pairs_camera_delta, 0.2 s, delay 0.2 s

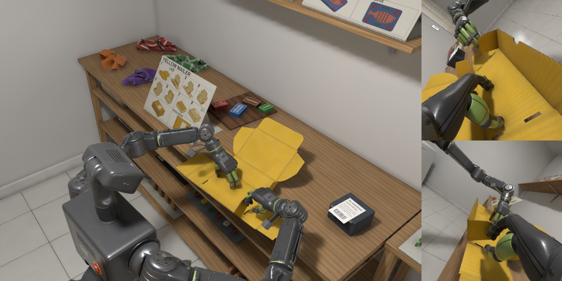R 156 248 1516, -28 45 85, -53 -81 25, 16, tips 15 31 124, 24 63 126, 6 62 125, -10 40 66, -22 39 60. L 63 166 1688, 11 74 67, -68 -43 59, 72, tips 15 -4 124, 24 -91 126, 6 -90 125, -10 -41 66, -22 -39 59. Base. Camera 2022, 0 -79 -61

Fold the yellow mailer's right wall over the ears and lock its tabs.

R: position x=+12 y=+21 z=-21 rotation rx=+0.1 ry=+3.0 rz=+2.4 thumb thumb_x=+0 thumb_y=+0 thumb_z=+0 index index_x=+0 index_y=-1 index_z=-1 ring ring_x=+0 ring_y=-1 ring_z=+0 little little_x=+0 little_y=-1 little_z=+0 | L: position x=+0 y=+8 z=+7 rotation rx=+1.0 ry=-0.8 rz=+0.6 grip=+2 thumb thumb_x=+0 thumb_y=+1 thumb_z=+0 index index_x=-1 index_y=-2 index_z=+0 middle middle_x=+0 middle_y=+0 middle_z=+0 ring ring_x=+0 ring_y=+0 ring_z=+0 little little_x=+0 little_y=+0 little_z=+0 | base forward=+0 left=+0 turn_left=+0.0
